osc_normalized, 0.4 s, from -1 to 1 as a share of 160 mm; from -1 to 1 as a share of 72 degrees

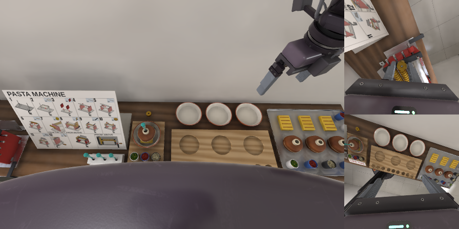R 377 -276 438, 0 0 -100, 34 -94 0, 110. L 315 729 145, 0 1 -100, -84 54 0, 32. Base. Head 0 63. Camera 118 2 771, 45 0 -89, 0 -100 0

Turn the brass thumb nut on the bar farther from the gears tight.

[0.000, 0.000, 0.000, 0.000, 0.000, 0.000, -1.00, -0.003, 0.003, -0.002, -0.002, 0.002, 0.643, 0.42, 0.000, 0.000, 0.000, 0.000, 0.000]
